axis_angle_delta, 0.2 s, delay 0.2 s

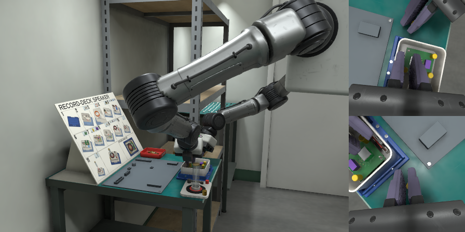R 460 -8 24, 14 60 -79, 97 -23 0, 8. L 427 72 54, 28 -61 -74, -91 -42 0, 12. Base. Camera -149 964 410, 58 -79 -18, -81 -59 1

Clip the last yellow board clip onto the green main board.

right position: -0.1 0.2 2.5; rotation: 0.03 0.11 0.99 0.5; gripper: 0.0
left position: 0.0 0.1 2.0; rotation: 0.54 0.84 0.11 0.1
base: 0.0 0.0 0.0
